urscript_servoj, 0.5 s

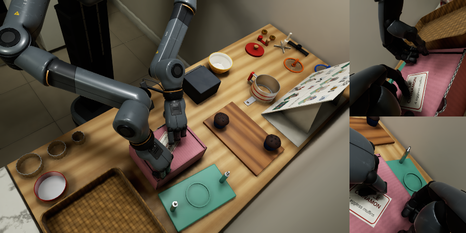R joints 41 64 -44 84 69 -59 17, 647 -362 93, -19 2 -98, 97 15 -18, 22, tips 17 26 124, 25 64 123, 6 65 123, -14 67 120. L joints 86 0 -102 56 50 -35 63, 626 -248 78, 16 0 -99, -76 64 -12, 14, tips 17 -25 108, 26 -67 108, 6 -44 75, -13 -41 67. Torso joints 726. Base. Camera 820 -635 819, -26 51 -82, 78 62 13
servoj([0.7181, 1.1160, -0.7743, 1.4714, 1.2126, -1.0292, 0.3049]) # right
rq_move(196) # right
set_thumb([0.017, 0.026, 0.124]) # right
set_index([0.025, 0.064, 0.123]) # right
set_middle([0.006, 0.065, 0.123]) # right
set_ring([-0.014, 0.067, 0.120]) # right
servoj([1.4980, 0.0042, -1.7802, 0.9763, 0.8747, -0.6031, 1.1051]) # left
rq_move(219) # left
set_thumb([0.017, -0.025, 0.108]) # left
set_index([0.026, -0.067, 0.108]) # left
set_middle([0.006, -0.044, 0.075]) # left
set_ring([-0.013, -0.041, 0.067]) # left
set_torso([0.726])
set_base([0.000, 0.000, 0.0000])

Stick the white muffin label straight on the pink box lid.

servoj([0.7227, 1.0898, -0.7916, 1.4361, 1.2201, -1.0353, 0.2871]) # right
rq_move(169) # right
set_index([0.026, 0.074, 0.126]) # right
set_middle([0.006, 0.074, 0.126]) # right
set_ring([-0.014, 0.070, 0.122]) # right
servoj([1.4768, -0.0278, -1.7891, 0.9196, 0.8879, -0.5830, 1.0816]) # left
set_thumb([0.018, -0.025, 0.108]) # left
set_middle([0.006, -0.044, 0.074]) # left
set_ring([-0.013, -0.040, 0.066]) # left
set_torso([0.725])
set_base([0.000, 0.000, -0.0002])
